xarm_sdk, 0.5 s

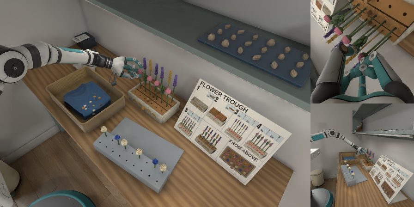R 869 112 194, 70 -59 -40, 65 76 1, 41, tips 0 -25 147, -11 3 116, 18 25 147, -18 25 146, 21 7 90. Base. Camera 379 -506 847, 46 46 -76, 72 -69 2
arm.set_servo_cartesian([869.0, 112.3, 194.0, 179.1, 66.6, 139.0])
arm.set_gripper_position(220)
arm.move_thumb(0.0, -24.7, 147.3)
arm.move_index(-10.7, 3.4, 115.8)
arm.move_middle(17.9, 24.6, 146.7)
arm.move_ring(-17.6, 24.5, 146.4)
arm.move_little(20.5, 6.7, 90.3)
base.move(0.0, 0.0, 0.0)

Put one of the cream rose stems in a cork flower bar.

arm.set_servo_cartesian([834.4, 134.5, 197.6, 181.1, 67.2, 141.4])
arm.set_gripper_position(221)
arm.move_thumb(0.0, -24.4, 147.2)
arm.move_index(-12.9, 4.2, 111.6)
arm.move_middle(17.3, 24.1, 146.6)
arm.move_ring(-17.0, 23.9, 146.3)
arm.move_little(20.0, 6.9, 93.6)
base.move(0.2, 0.0, 0.0)
